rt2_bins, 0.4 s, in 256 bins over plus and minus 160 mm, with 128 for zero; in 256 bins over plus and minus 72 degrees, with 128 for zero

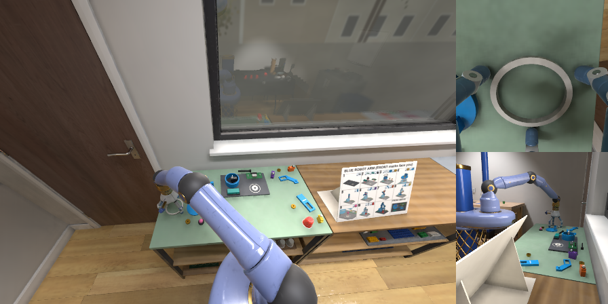R 494 418 814, 0 0 -100, 65 76 0, 109, tips 0 -63 147, 54 32 147, -54 31 146. Base. Camera 23 144 1624, 75 -6 -66, -8 -100 0

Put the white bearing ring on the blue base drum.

0 128 128 128 128 128 128 103 128 138 128 119 123 128 137 123 128 128 128 128
